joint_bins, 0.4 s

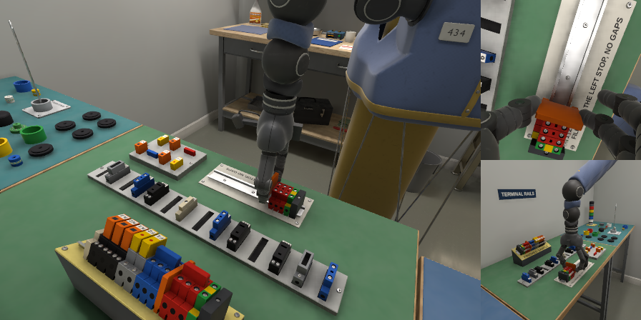R joints -33 125 12 132 -52 4 -27, 518 -450 47, 0 0 -100, -100 8 0, 61, tips 0 -37 177, 15 58 178, -15 34 178. Torso joints 629. Camera 983 -429 418, -81 -15 -56, -21 98 5

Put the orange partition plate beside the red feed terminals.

122 135 132 129 127 125 134 78 128 128 128 128 128 128 128 128 128 128
